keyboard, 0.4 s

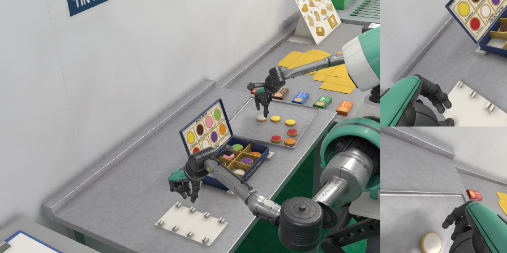R 226 1043 1886, 0 100 0, -31 0 95, 34, tips 15 12 124, 15 80 125, 6 43 74, -10 40 66, -21 39 60. L -69 959 1232, 0 100 1, 60 1 -80, 14, tips 15 -32 124, 23 -62 126, 7 -61 125, -10 -40 66, -21 -39 59. Base. Camera 1089, -4 50 86, 100 7 0

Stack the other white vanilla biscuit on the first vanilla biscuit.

R> f18 L> x1
